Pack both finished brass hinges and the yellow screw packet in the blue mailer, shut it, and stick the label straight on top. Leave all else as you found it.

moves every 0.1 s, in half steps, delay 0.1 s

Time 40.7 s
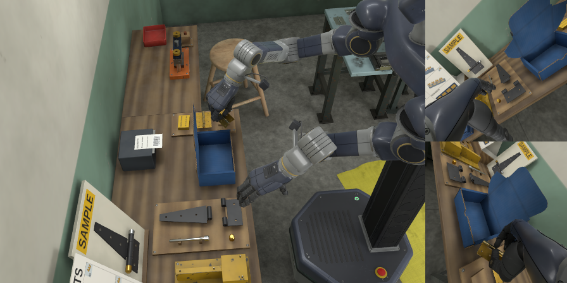C550 R495752486488599509439500421000t518535607i519553608m506545563r490542557l478541551e556737558 L524738406500600500600500506096t515512623i521394624m504394625r487393622l472396602e566744450

R491508400503426512500
R491512398503428512500
R490510403501432510500
R492508423500446508500
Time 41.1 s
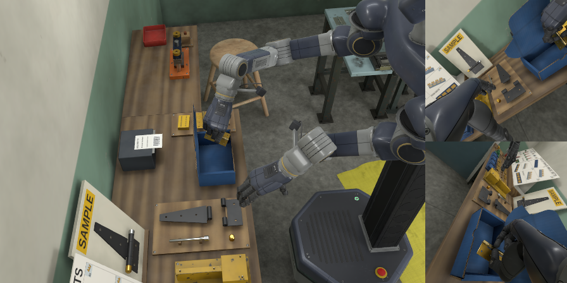C550 R492754464477597502489500401000t518535607i519553608m506545563r490542556l478542551e547732546 L524738406500600500600500506096t515512623i521394624m504394625r487393622l472396602e567744450

R495504449500464506500
R501502475501482504500
R502500493501494502500
hold
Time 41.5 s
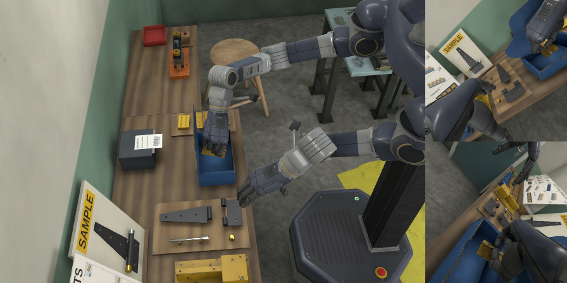C550 R491755457474597499506501400000t518535607i519553608m506545563r490542556l478542551e544730540 L524738406500600500600500506096t515512623i521394624m504394625r487393622l472396602e566744450

R502500501498500501500
hold
R502502501
R500518500
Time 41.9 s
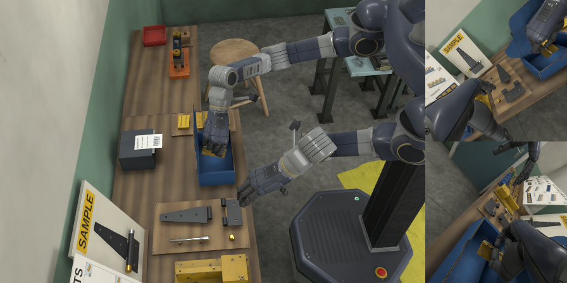C550 R491755457474597498506500400000t518535607i519553608m506545563r490542556l478542551e545730540 L524738406500600500600500506096t515512623i521394624m504394625r487393622l472396602e566744450

R498540501
R496560499e510520497
R494570500
R494560500
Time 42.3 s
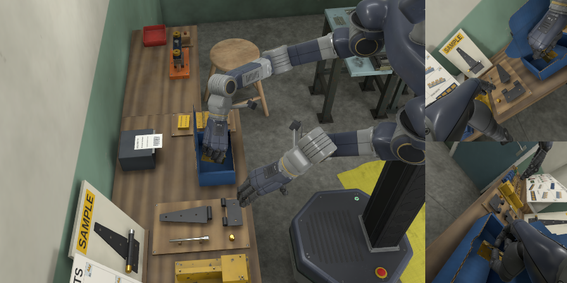C550 R489765457474597498506500400000t518535607i519553608m506545563r490542556l478542551e546733540 L524738406500600500600500506096t515512623i521394624m504394625r487393622l472396602e567744450

R498544499
R498534499
R500528500t500505498i501495497
R500518500t500502499i500498499
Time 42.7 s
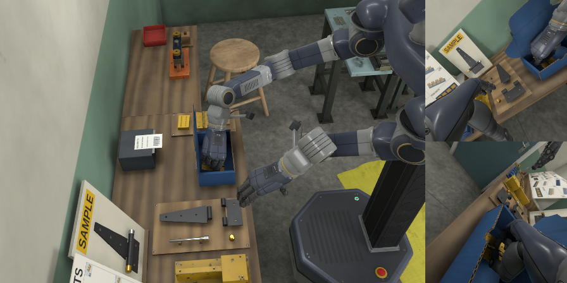C550 R488776457474597498506500400000t518535607i519553608m506545563r490542556l478542551e549738539 L524738406500600500600500506096t515512623i521394624m504394625r487393622l472396602e567744450

Rt500499500i500501500
Rt500498500i500502500
Rt500496500i499504500
Rt500495500i499505500
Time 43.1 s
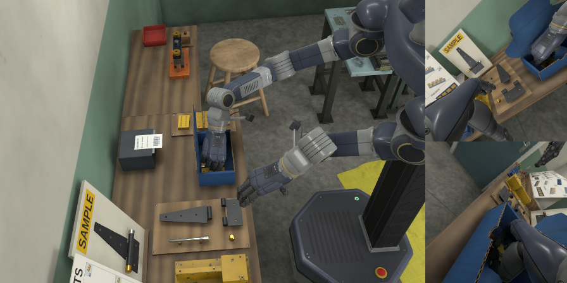C550 R488777457474597498506500400002t518533607i519555608m506545563r490542556l478542551e549739539 L524738406500600500600500506096t515512623i521394624m504394625r487393622l472396602e567744450

Rt500495500i499509500m500500502r500499502l500499501
Rt500498500i499508500m500498507r500498506l501498505
R502488501t500499500i499509500m500499508r500500505
R504468501t500501500i500503500m500499508r500500503l500499503
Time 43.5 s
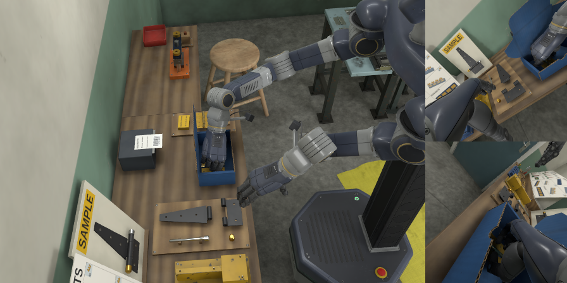C550 R488776457474597498506500400010t518529607i518565607m506544569r490541561l479540555e549739539 L524738406500600500600500506096t515512623i521394624m504394625r487393622l472396602e567744450

R506444500i500500501m500500505r500500502l500500502
R508426500r500500502e481466506
R511420509500508500500i500498500r500500502l501500502e483464513
R514424525501520498500m500500501r500500502
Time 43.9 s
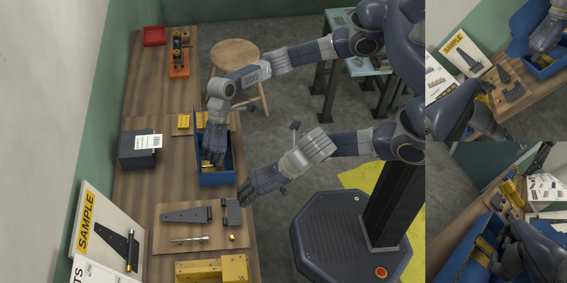C550 R489762458474597499504500400009t518530607i518565608m506544573r490541563l478539558e546733541 L524738406500600500600500506096t515512623i521394624m504394625r487393622l472396602e567744450

R516442547498536494500r500500502l500500502
R517468572497554490500
R516486589497568488500r500499501l500500501
R514490592497572488500r500499501
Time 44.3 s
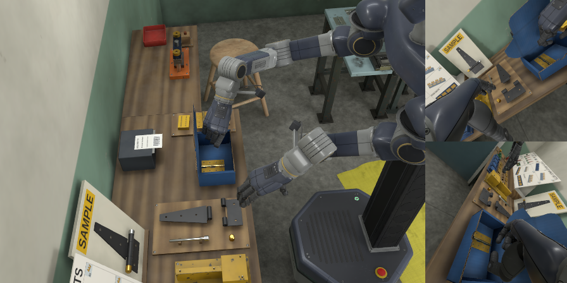C550 R493754473481598506466499406008t517530607i518564608m506544574r490541565l478539559e551734552 L524738406500600500600500506096t515512623i521394624m504394625r487393622l472396602e567744450

R509494587495572489500e534514546
R498498580493572492500
R485502571493570492500
R475504564491570492500
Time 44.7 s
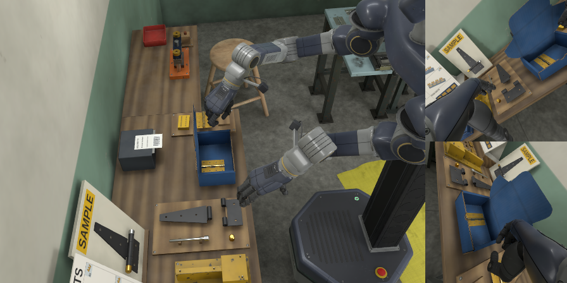C550 R493753491492599508423498437008t517530607i518564608m506544574r490540566l478539560e558738559 L524738406500600500600500506096t515512623i521394624m504394625r487393622l472396602e567744450

R468508560490572495500
R463508559490572495500e501506498
R463520552490564495500e498504494
R462536542493552496500e501510489
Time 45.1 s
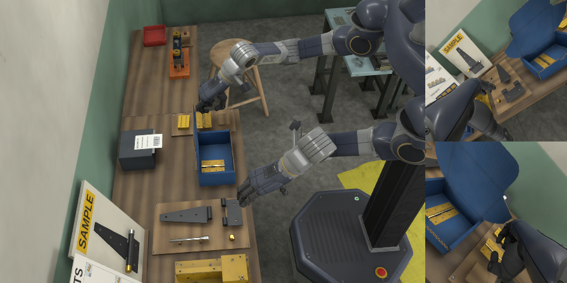C550 R485756503499600502401499484008t517530607i518564608m506544574r490540566l478539560e559740559 L524738406500600500600500506096t515512623i521394624m504394625r487393622l472396602e567744450

R468548526498534499500e502514487
R478548509500516500500e505514490
R489536499
R498514499
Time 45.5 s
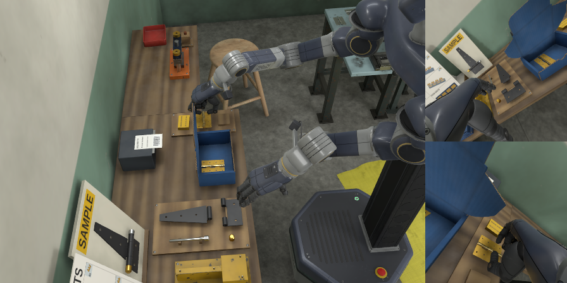C550 R480766507501600500400501500008t517530607i518564608m506544574r490540566l478539560e560743557 L524738406500600500600500506096t515512623i521394624m504394625r487393622l472396602e567744450

hold
hold
hold
R499516498500494500500
R498534499500490500500
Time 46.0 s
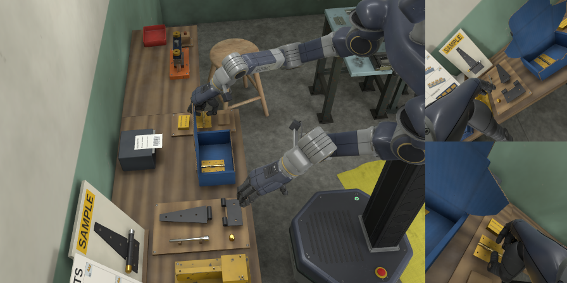C550 R479766507500600500400500499008t517530607i518564608m506544574r490540566l478539560e561744557 L524738406500600500600500506096t515512623i521394624m504394625r487393622l472396602e567744450

R498534501500492500500
R500526500t500504500i500496500
R501514498t500505500i501495500
R501504498i501495500
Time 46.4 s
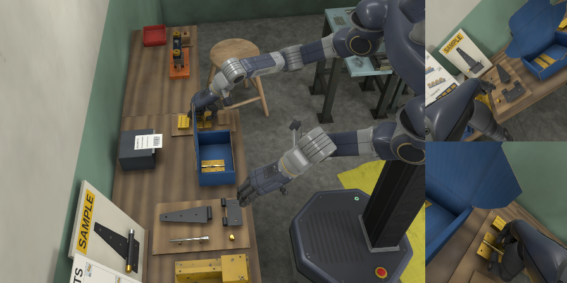C550 R479773507500600500400500495005t517532607i518562608m506544574r490540566l478539560e563746556 L524738406500600500600500506096t515512623i521394624m504394625r487393622l472396602e567744450

Ri500495501
Rt500501500i500495501
R504502499500500500500t500501500i500495501
Rt500502500i501495500
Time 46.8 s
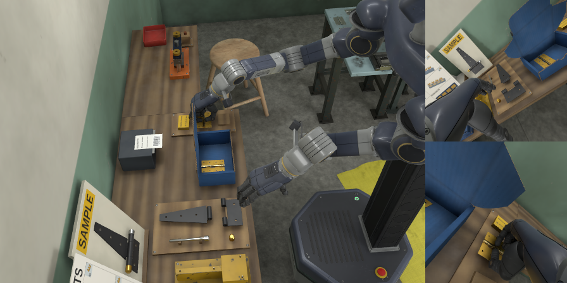C550 R479773507500600500400500495000t517535607i519556608m506544574r490540566l478539560e563746556 L524738406500600500600500506096t515512623i521394624m504394625r487393622l472396602e567744450

R504504501t500503500i500499500
Rt500500499i500498499
Rt501503497i501496497m500500498r500500498l501500498
Ri501496498m500500497r500500497
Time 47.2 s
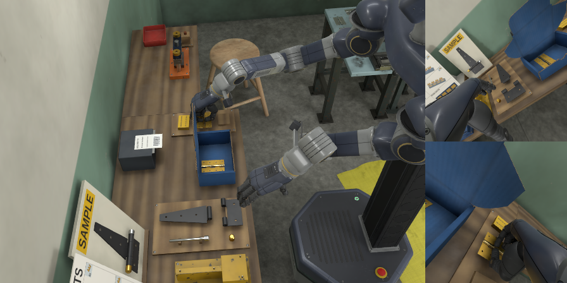C550 R479773507500600500400500495000t518536606i519554608m506544574r490540566l479539559e563746556 L524738406500600500600500506096t515512623i521394624m504394625r487393622l472396602e567744450

R502500499i501496498m500500497r500500497l501500497
R504486499t500504498m500500497r500500497
R508468500t500505498i501495498m500500497r500500497l500500498
R519444501t500506498m500500497r500500497l500500498
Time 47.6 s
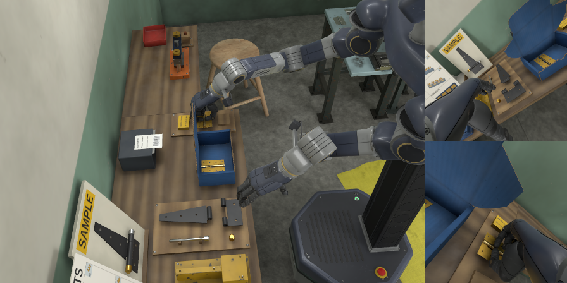C550 R479771507500600500400500495000t518536606i519554608m507544570r490540562l479539556e562745557 L524738406500600500600500506096t515512623i521394624m504394625r487393622l472396602e567744450

R533432499500496500500e490478515
R547430482502478501500t500507497i500494497m500500497r500501497l501501498e491476519
R551434468507458504500e491476517
R545454455510442505500m500500497r500501498l500501498e491480511
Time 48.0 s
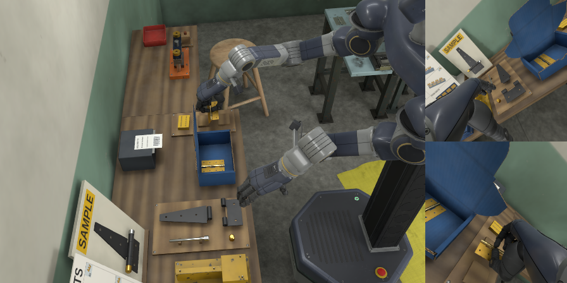C550 R487758505499600501401499483000t517536607i519554608m507544567r490540559l479540554e562742559 L524738406500600500600500506096t515512623i521394624m504394625r487393622l472396602e567744450

R535474448512434505500e489482505
R527486444512432505500m500501498r500501498l500501498e487482500
R522490441510432505500e484482494
R516494441508432506500
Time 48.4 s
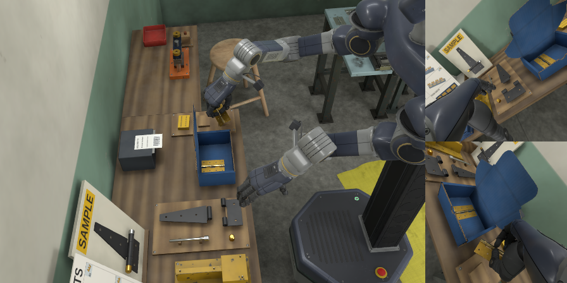C550 R494752492491599509425499434000t517536607i519553608m507545564r490541557l479541551e558737561 L524738406500600500600500506096t515512623i521394624m504394625r487393622l472396602e567744450

R509498439506432507500m500501499r499501499
R500502435505432509500
R493506433503432512500
R489510434503434510500
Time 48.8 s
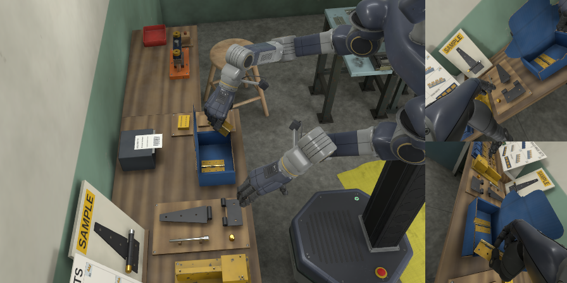C550 R493753478481598506468499405000t517536607i519553608m507546563r490542556l479542551e553734555 L524738406500600500600500506096t515512623i521394624m504394625r487393622l472396602e567744450

R489508441503440510500
R493506454500454508500
R497504468500468506500e482486476
R499500484501482504500
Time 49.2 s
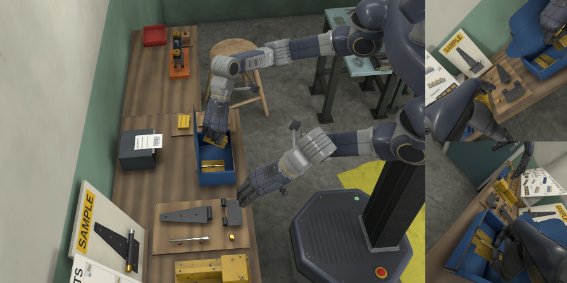C550 R490755467475597499503500400000t517536607i519553608m507546563r490542556l478542551e547731548 L524738406500600500600500506096t515512623i521394624m504394625r487393622l472396602e567744450

hold
R502498501
hold
hold
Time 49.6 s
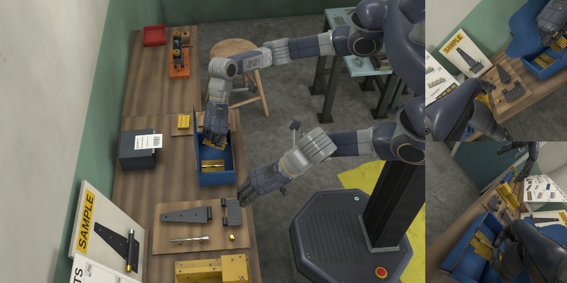C550 R490755467474597499506500400000t517536607i519553608m507546563r490542556l478542551e547730547 L524738406500600500600500506096t515512623i521394624m504394625r487393622l472396602e567744450

hold
R500520500
R496542499
R494560500
R494566500
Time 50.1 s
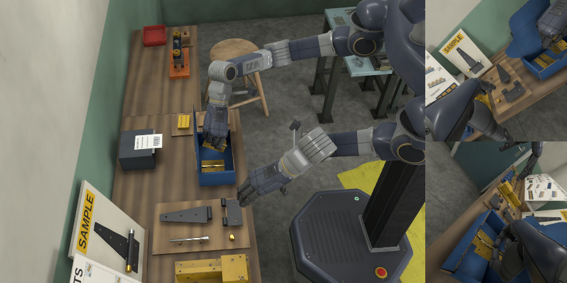C550 R490760467474597499506500400000t517536607i519553608m507546563r490542556l478542551e548733547 L524738406500600500600500506096t515512623i521394624m504394625r487393622l472396602e567744450

R494560500
R496544499
R498534499
R499528498t501505497i501495497r500501500
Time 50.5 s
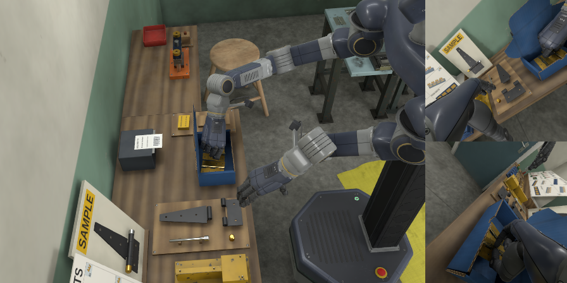C550 R488773467474597499506500400000t517536607i519554608m507546563r490542556l478542551e551739545 L524738406500600500600500506096t515512623i521394624m504394625r487393622l472396602e567744450

R502518499t500502499i500498499
R502508499t500499500i500501500r500499500
Rt500498499i500503500r500499500
Rt500496500i499504500
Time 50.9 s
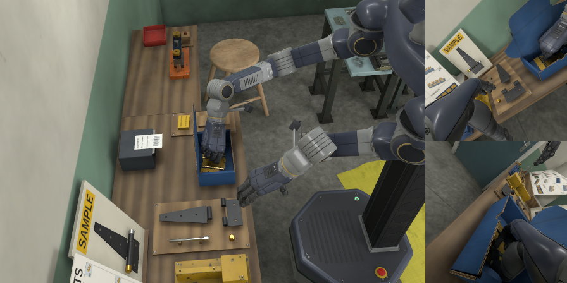C550 R488777467474597499506500400000t517535607i519553608m507546563r490542556l478542551e552740544 L524738406500600500600500506096t515512623i521394624m504394625r487393622l472396602e567744450

Rt500495501i499505501
Rt500498500i499508501m500499505r500499504l500500503
R502496499t500499500i498510501m500498507l500499503
R504480499t500498499i498511500m500498507r500501505l501498506e493486504
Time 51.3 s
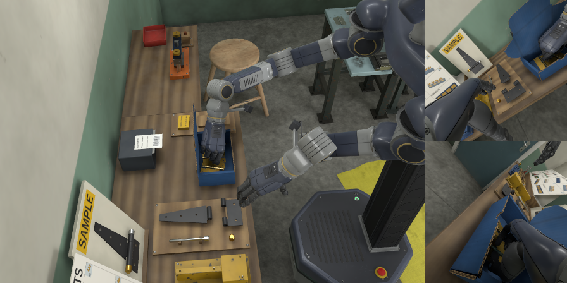C550 R487777467474597499506500400006t517531607i518560608m507545566r490541558l478541553e552740544 L524738406500600500600500506096t515512623i521394624m504394625r487393622l472396602e567744450

R506460500i499507500m500500506r500500505l501498504e490480507
R508438500i500500499m500500504r500499504l500500503e485474506
R509424503t500494500i500502500m500500503r500499503l500500502e483468507
R511420516t499487502i499510500r500500502l500500502
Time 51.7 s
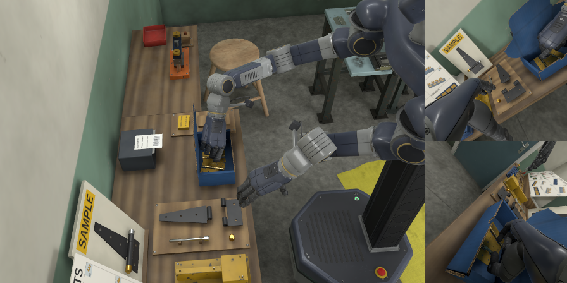C550 R488767467474597499506500400011t517529606i517568608m507544573r490540564l479540558e549734546 L524738406500600500600500506096t515512623i521394624m504394625r487393622l472396602e567744450

R510428533t498486508i498519512
R511452566t497483514i498517514r500500501
R510474597t498489511
R504490613t498494506e536506560
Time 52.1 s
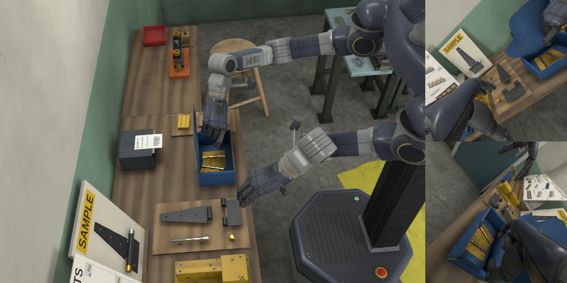C550 R490754477474596499506500400040t515511618i515587620m507543574r490540566l478539559e552732555 L524738406500600500600500506096t515512623i521394624m504394625r487393622l472396602e567744450

R498498615t500498501e535502556
R492506615t501499501e534504546
R484512609e527500536
R463518594500502500500
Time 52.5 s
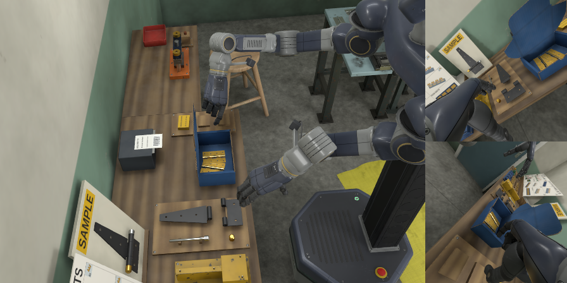C550 R489754503474596498506500400044t515507621i515588622m507543574r490540566l479539559e559733566 L524738406500600500600500506096t515512623i521394624m504394625r487393622l472396602e566744450

R439524574501504502500t500499500
R413528538501506504500
R401530504501508504500
R413530474501506504500
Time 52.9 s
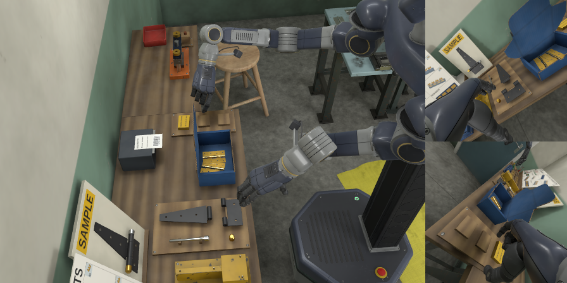C550 R474760516473596499502499400045t515506621i515588622m507543574r490540566l479539559e553729561 L524738406500600500600500506096t515512623i521394624m504394625r487393622l472396602e567744450

R433526455501506504500
R460516449
R485508455
R498504471
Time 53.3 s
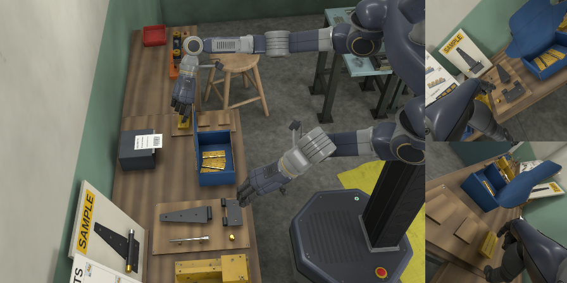C550 R461765509472596500499499400045t515506621i515588622m507543574r490540566l479539559e547725552 L524738406500600500600500506096t515512623i521394624m504394625r487393622l472396602e567744450

hold
R503498497501500502500
hold
hold
